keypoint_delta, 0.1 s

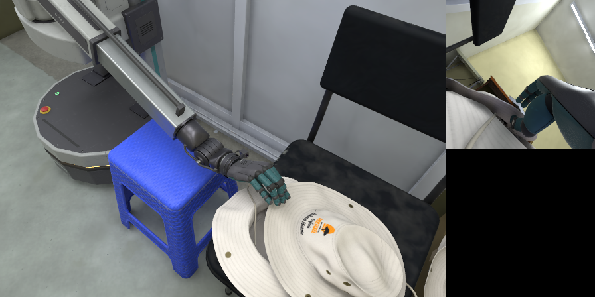R 133 680 385, 57 39 -72, 41 -90 -16, 27, tips 15 27 122, 21 69 123, 4 68 123, -12 67 120, -27 65 108. Camera 1278, 0 78 62, 100 0 0

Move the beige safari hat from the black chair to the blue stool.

R500500500503493499497507501t500504500i500496500m500495500r500494500l500500500
